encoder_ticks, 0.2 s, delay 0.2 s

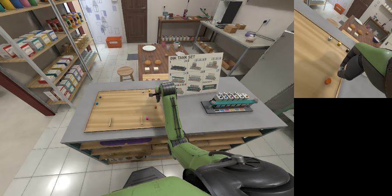R joints 23 4 113 -98 7, 555 -185 58, 0 0 -100, 99 -12 0, 4, tips 15 32 125, 16 59 125, 6 44 69, -10 41 61. Torso joints 691. Base. Camera 127 -17 584, 65 -14 -75, -21 -98 0
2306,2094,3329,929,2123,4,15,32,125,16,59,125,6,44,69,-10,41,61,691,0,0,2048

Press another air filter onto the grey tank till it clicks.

2349,2151,3309,878,2176,0,16,37,124,17,55,124,6,44,69,-10,41,61,691,0,0,2048
